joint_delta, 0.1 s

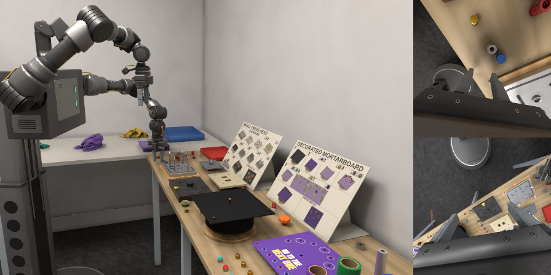R joints 134 -8 -108 87 -67 45 -173, 454 53 437, 0 0 -100, 0 100 0, 110. L joints 87 56 -123 100 -55 -8 22, 444 436 37, 0 1 -100, 94 -35 0, 38. Torso joints 824. Base. Camera 772 -1367 611, -2 97 -23, 100 2 1

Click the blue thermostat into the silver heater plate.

R500500500500500500500500 L500500500500500500499500 B500500500
